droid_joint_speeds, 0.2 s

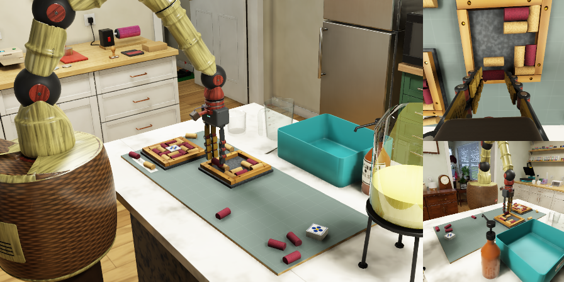R joints 36 21 39 91 0 30 -15, 466 -318 78, 0 0 -100, -37 -93 0, 44. Torso joints 385. Base. Camera -879 -1191 832, 76 51 -40, 54 -84 -5

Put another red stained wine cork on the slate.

[0.00, 0.01, 0.00, 0.00, 0.00, -0.01, 0.00, 0.69, 0.000, 0.000, 0.000, 0.00]
